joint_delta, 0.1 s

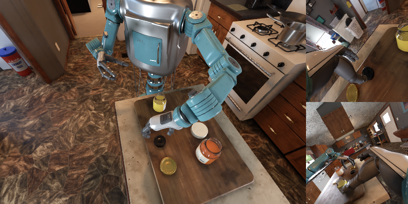R joints 31 13 -26 123 54 -51 56, 452 49 178, -12 97 -23, 96 17 20, 96, tips 15 -12 123, 21 106 124, 4 106 125. L joints 80 47 -53 66 96 -81 -47, 596 322 92, 0 0 -100, -50 87 0, 64, tips 15 -10 125, 21 -87 126, 4 -90 125. Torso joints 285. Camera 818 404 576, -55 -28 -79, -48 88 2

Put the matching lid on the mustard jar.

R531486411451419520573500 L495500499499500505497507t500506500i500497499m500500500 T501
